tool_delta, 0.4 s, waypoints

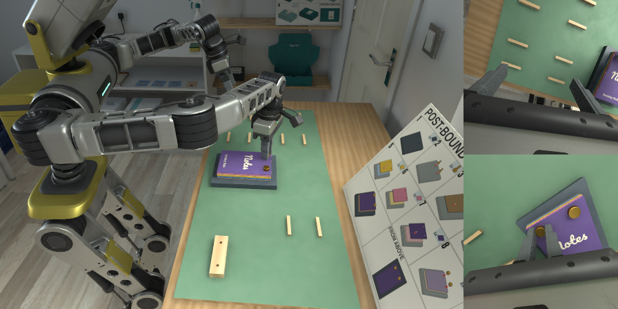R 91 552 781, -1 100 0, -43 -1 -90, 17. L -5 458 1008, 34 94 2, 3 0 -100, 110. Base. Camera 615, -1 58 81, 100 2 0

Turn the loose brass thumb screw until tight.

R501499500501500612494 L500500500 B500500500
